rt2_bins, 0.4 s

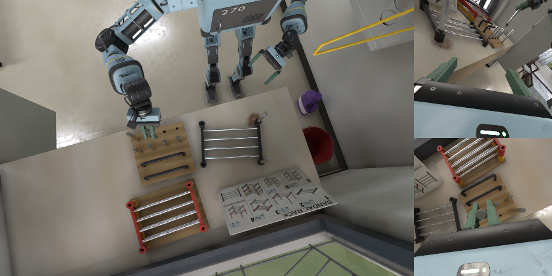R 501 -480 278, 55 -12 -83, -21 -98 0, 17. L 285 52 113, 50 -83 -24, -74 -56 37, 110. Base. Camera 708 -294 1190, -16 3 -99, 22 97 -1

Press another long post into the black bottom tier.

0 177 184 104 127 128 140 255 128 128 128 128 128 128 0 128 128 128
